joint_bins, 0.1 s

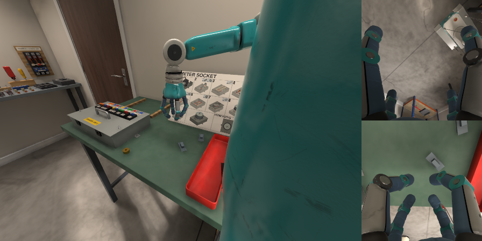R joints 23 81 -37 115 -103 79 81, 352 -433 150, 1 1 -100, -73 69 -1, 34, tips 0 -24 123, 24 0 123, 0 24 123, -23 0 123. L joints 96 53 -64 83 -77 106 -37, 491 217 448, 0 0 -100, 0 -100 0, 126, tips 0 73 123, 73 0 123, 0 -73 123, -73 0 123. Torso joints 597. Base. Head -60 30. Camera 119 -78 367, 43 -75 -50, -87 -50 0

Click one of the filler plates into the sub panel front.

128 128 128 128 128 128 128 70 128 128 128 128 128 128 128 128 128 128 128 128 128 128 128 128 128 128 128 255 128 128 128 128 128 128 128 128 128 128 128 128 128 118 128 128 128 128
